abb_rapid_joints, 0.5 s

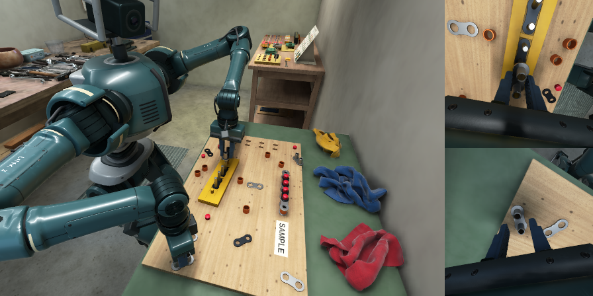R joints 115 85 -123 127 -93 82 2, 328 -353 913, 0 0 -100, -64 77 0, 35. L joints 113 17 -115 114 -76 66 -7, 354 27 942, 0 0 -100, -99 10 0, 23. Torso joints 382. Base. Camera 492 -609 1444, -19 78 -59, 97 24 1
T_ROB_R: MoveAbsJ [114.6,85.1,-123.2,127.2,-93.5,81.9,1.9], vmax, fine, tool0;
T_ROB_R: g_MoveTo 35.2;
T_ROB_L: MoveAbsJ [113.0,17.2,-114.7,114.2,-75.7,65.8,-6.7], vmax, fine, tool0;
T_ROB_L: g_MoveTo 23.1;
Set_torso [382.4];
Set_base [0.0,0.0,0.0];

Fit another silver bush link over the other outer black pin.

T_ROB_R: MoveAbsJ [113.9,84.8,-123.5,127.0,-94.0,81.1,2.1], vmax, fine, tool0;
T_ROB_L: MoveAbsJ [112.7,17.0,-115.0,114.2,-76.2,65.5,-6.4], vmax, fine, tool0;
T_ROB_L: g_MoveTo 0.0;
Set_base [-0.1,-0.1,0.0];
